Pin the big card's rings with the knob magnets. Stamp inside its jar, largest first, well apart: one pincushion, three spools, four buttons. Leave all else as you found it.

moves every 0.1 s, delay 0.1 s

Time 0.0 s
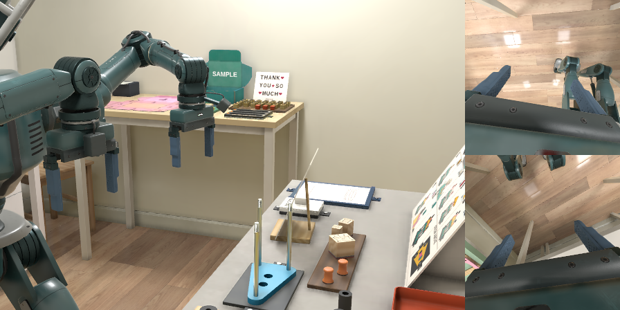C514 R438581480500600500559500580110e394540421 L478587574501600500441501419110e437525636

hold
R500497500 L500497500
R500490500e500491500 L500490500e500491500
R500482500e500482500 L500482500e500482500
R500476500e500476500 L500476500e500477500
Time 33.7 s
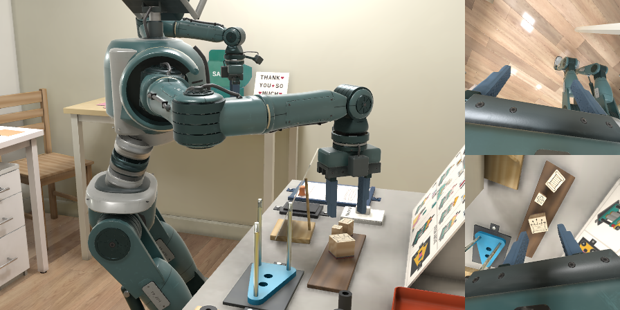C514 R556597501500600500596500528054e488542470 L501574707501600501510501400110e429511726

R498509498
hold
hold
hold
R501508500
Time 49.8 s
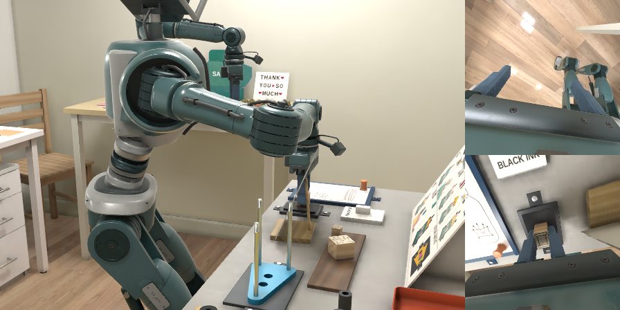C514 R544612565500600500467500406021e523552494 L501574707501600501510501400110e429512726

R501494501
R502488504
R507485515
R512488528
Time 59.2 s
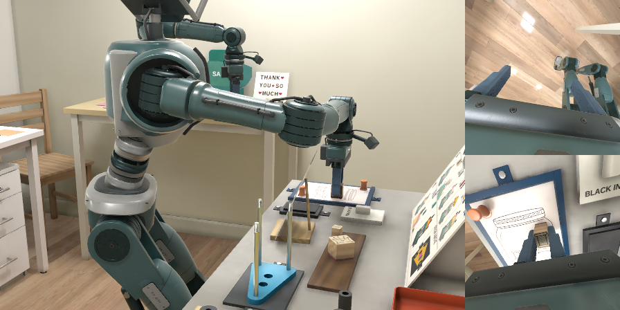C514 R569612587500600500467500406021e537553519 L501574707500600501510501400110e429512726

R501465489500494500500
R503465475500486500500
R505472461500478500500
R507484451500473500500
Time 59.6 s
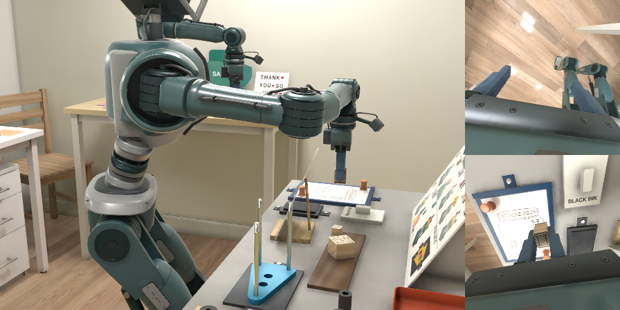C514 R570600580500600500480500402021e536548515 L501574707500600501510501400110e429512726

R507494446500470500500
R507500445499469500500
R507500445499469500500
R503500445500469500500
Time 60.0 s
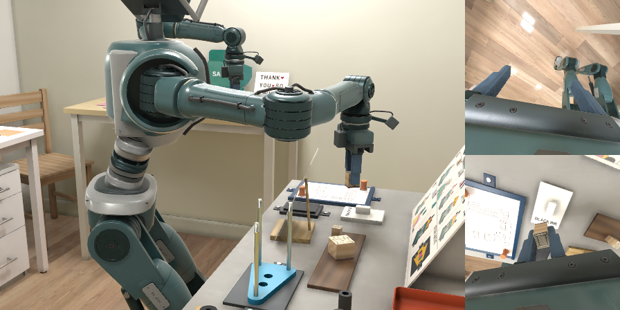C514 R573598554500600500528499404021e526545497 L501574707500600501510501400110e429512726

R498500445500468500500
R491501446500468500500
R487505449499469500500
R486517457499474500500
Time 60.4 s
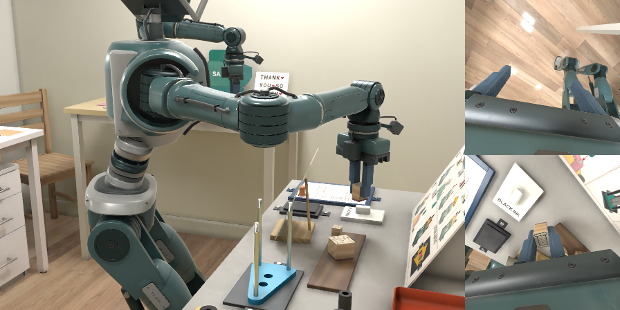C514 R570598532501600500567500426021e513545484 L501574707500600501510501400110e429512726

R488529467500480500500
R493533481500488500500e488504492
R498529493
R500519499
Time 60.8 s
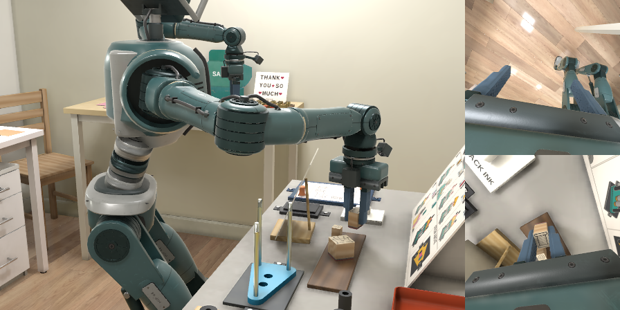C514 R567610523501600500580499440021e507547479 L501574707500600501510501400110e429513726

R500511500500500500500
R500505500
hold
hold
R500501501500500500515
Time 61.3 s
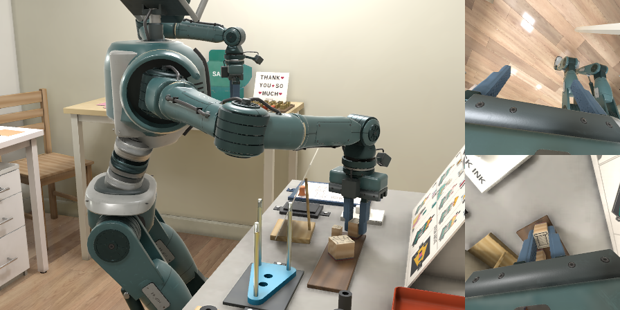C514 R567613523500600500580499440021e507548479 L501574707500600501510501400110e429513726

hold
hold
hold
R500495500
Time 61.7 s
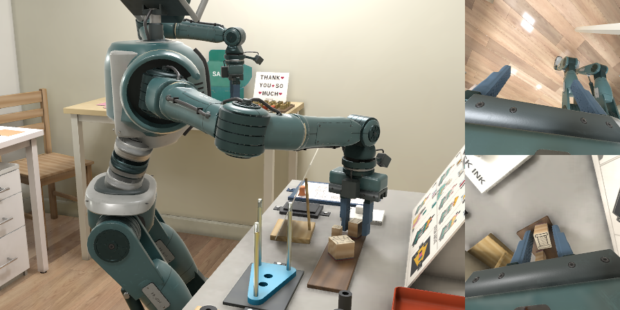C514 R567613523500600500580499440036e507548479 L501574707500600501510501400110e429513726

R500487500
R500477499500501500500
R499467499500504500500
R498465497500511500500
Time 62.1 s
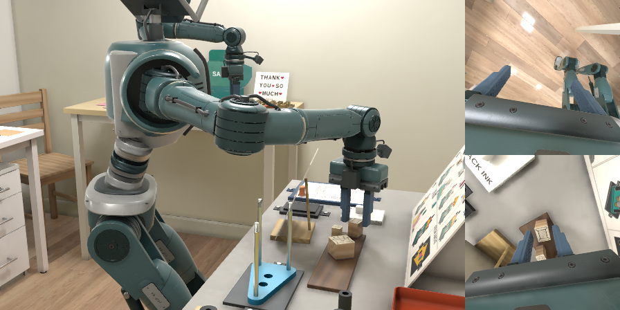C514 R567605523501600500579499438036e506546479 L501574707500600501510501400110e429513726

R496471494500522500500
R494483492500531501500
R493493490500537501500
R493499490500540500500
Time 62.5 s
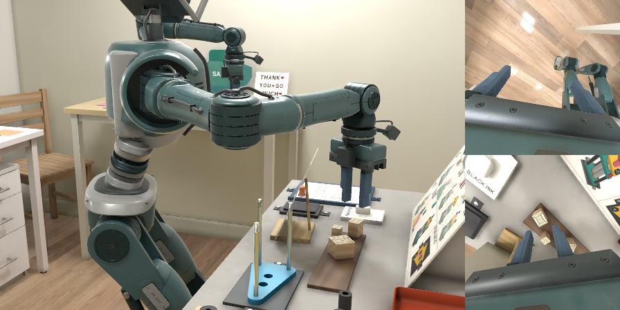C514 R565596520500600500548500412036e504544477 L501574707500600501510501400110e429513726

R493500490500541500500
R492500489500541500500
R492501489500540500500
R493501490500539500500e489496494
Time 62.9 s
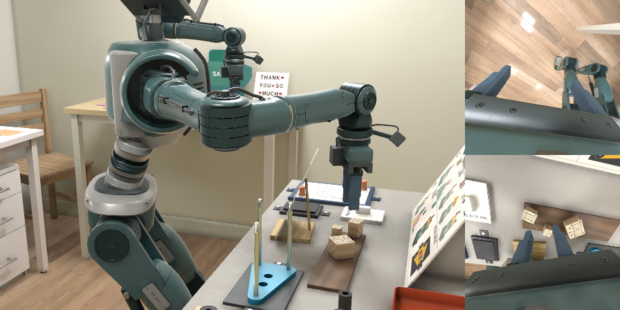C514 R562596515500600499491499400036e499544475 L501574707500600501510501400110e429513726

R494501491501536500500
R495504493500527500500
R496510496500516500500
R499510498500507500500
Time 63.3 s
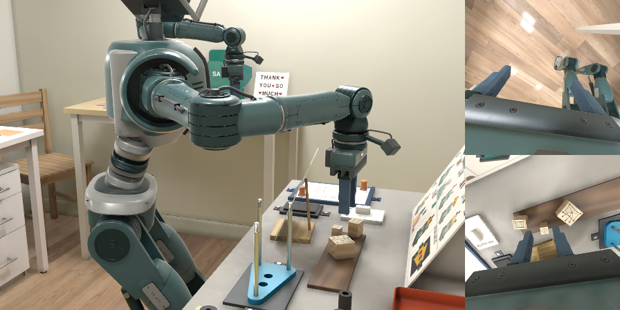C514 R560598512500600500453500411036e496543473 L501574707500600501510501400110e429512726

hold
R500501500
hold
hold
R497508502500500500495
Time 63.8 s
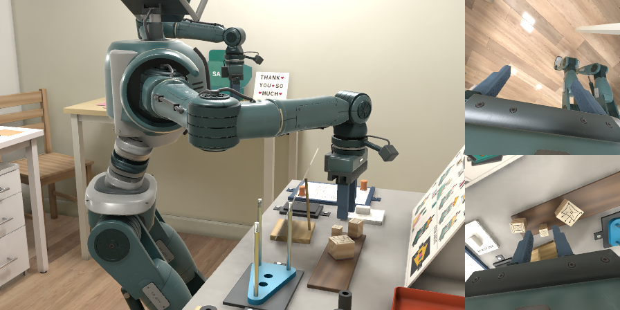C514 R559600512500600500452500412036e496544473 L501574707500600501510501400110e429512726

R495516503
R493524503
R494526503
R495524503
